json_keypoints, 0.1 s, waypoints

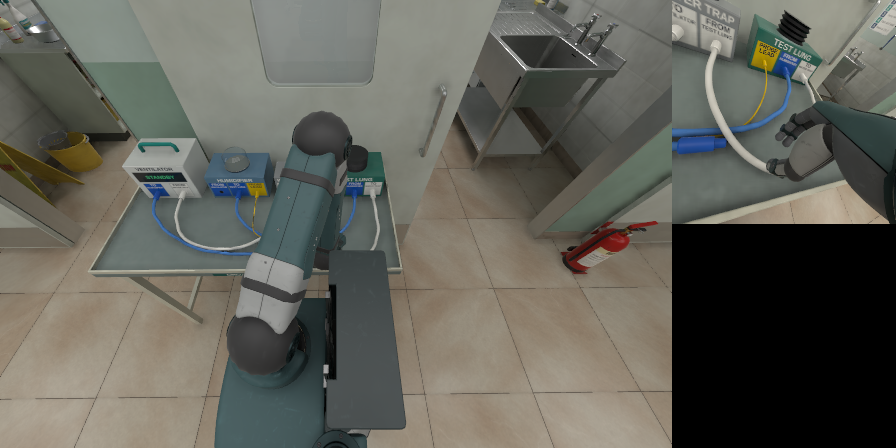R -45 -376 54, 16 -14 -98, -57 -82 2, 30, tips 15 24 124, 23 69 125, 7 70 125. Base. Head -90 54. Camera -60 101 885, 0 -58 -81, -100 0 0
{"arm": {"points": [-65.1, -358.4, 171.1, -30.9, -355.0, 53.4, -59.7, -396.1, 54.6], "thumb": [14.9, 24.4, 124.0], "index": [23.4, 69.5, 125.4], "middle": [6.7, 69.7, 124.9]}, "base": [0.0, 0.0, 0.000], "head": [-1.570, 0.949]}

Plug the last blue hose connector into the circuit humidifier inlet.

{"arm": {"points": [-42.3, -375.0, 183.2, -15.2, -363.1, 64.2, -38.6, -408.3, 65.2], "thumb": [14.9, 24.6, 124.2], "index": [24.0, 70.1, 125.2], "middle": [6.0, 70.4, 125.0]}, "base": [-0.6, 0.0, 0.000], "head": [-1.567, 0.949]}
